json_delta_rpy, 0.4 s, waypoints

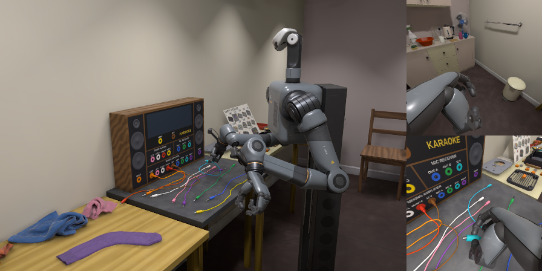R 416 -291 106, 52 24 -82, -13 -92 -36, 0, tips 15 34 107, 25 56 109, 6 45 63, -14 43 56. L 315 498 210, 50 24 -83, 60 -79 13, 10, tips 17 -27 108, 26 -65 109, 6 -44 75, -13 -40 67. Base. Camera 442 1436 702, 0 -97 -25, -100 0 -1

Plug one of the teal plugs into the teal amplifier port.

{"right": {"position": {"x": 6.2, "y": -85.6, "z": -3.0}, "rotation": {"roll": -1.0, "pitch": -1.2, "yaw": -16.9}, "thumb": {"thumb_x": 3.1, "thumb_y": 4.9, "thumb_z": -1.9}, "index": {"index_x": 0.0, "index_y": -6.0, "index_z": -2.9}, "middle": {"middle_x": 0.0, "middle_y": 0.0, "middle_z": 0.8}, "ring": {"ring_x": 0.2, "ring_y": -0.5, "ring_z": 0.0}}, "left": {"position": {"x": 0.3, "y": 0.0, "z": -0.1}, "thumb": {"thumb_x": 0.0, "thumb_y": 0.5, "thumb_z": 0.1}, "index": {"index_x": 0.1, "index_y": 0.1, "index_z": 0.0}, "middle": {"middle_x": 0.0, "middle_y": 0.0, "middle_z": -0.1}, "ring": {"ring_x": 0.0, "ring_y": 0.0, "ring_z": 0.3}}}
